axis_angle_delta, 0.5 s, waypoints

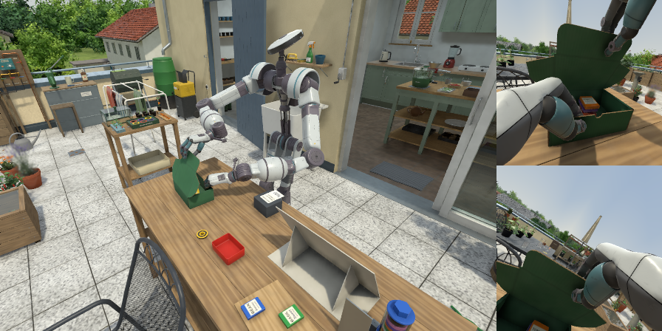R 813 14 250, 62 -9 -78, 78 -11 62, 18, tips 21 39 153, 30 77 154, 6 77 154. L 757 108 69, 13 -69 -72, -96 11 -27, 0, tips 23 -47 152, 26 -65 154, 9 -56 79. Base. Camera 1426 1260 934, -57 -66 -49, -75 66 -2

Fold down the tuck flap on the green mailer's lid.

right position: 0.2 0.0 -0.6; rotation: 0.50 -0.78 0.38 0.2; thumb: 0.0 0.0 0.0; index: 0.0 0.0 0.0; middle: 0.0 -0.1 0.1
left position: 0.0 0.0 0.0; rotation: 0.02 -0.07 -1.00 0.3; thumb: 0.0 -1.3 -0.5; index: 0.2 1.4 -0.6; middle: 0.0 0.1 0.1
base: 0.0 0.0 0.0
